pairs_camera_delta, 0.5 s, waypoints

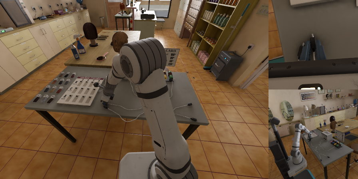R -215 96 753, -36 63 69, 16 -69 71, 13. Base. Camera 609, 0 -72 -69

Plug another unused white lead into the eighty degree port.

position x=+17 y=-47 z=-7 rotation rx=+0.0 ry=+10.0 rz=+9.0 grip=-13 | base forward=+0 left=+0 turn_left=+0.0
